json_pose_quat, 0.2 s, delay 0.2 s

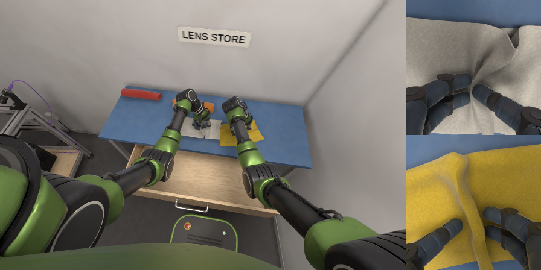R 630 -101 861, 0 1 -100, -23 97 1, 22, tips 0 -20 146, 12 19 147, -12 19 147. L 630 111 857, 0 2 -100, 0 -100 -2, 0, tips 0 7 142, 12 -10 145, -12 -9 145. Base. Camera 102 12 1670, 51 9 -86, 17 -99 0
{"right": {"position": [0.630, -0.101, 0.861], "rotation": [0.002, -0.114, 0.994, 0.003], "gripper": 0.022, "thumb": [0.000, -0.020, 0.146], "index": [0.012, 0.019, 0.147], "middle": [-0.012, 0.019, 0.147]}, "left": {"position": [0.630, 0.111, 0.857], "rotation": [0.008, -1.000, -0.002, 0.002], "gripper": 0.000, "thumb": [0.000, 0.007, 0.142], "index": [0.012, -0.010, 0.145], "middle": [-0.012, -0.009, 0.145]}, "base": [0.000, 0.000, 0.000]}

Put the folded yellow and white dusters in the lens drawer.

{"right": {"position": [0.632, -0.109, 0.861], "gripper": 0.036, "thumb": [0.000, -0.028, 0.146], "index": [0.012, 0.027, 0.147], "middle": [-0.012, 0.027, 0.147]}, "left": {"position": [0.630, 0.111, 0.856], "thumb": [0.000, -0.003, 0.137], "index": [0.012, 0.000, 0.140], "middle": [-0.012, 0.001, 0.140]}}
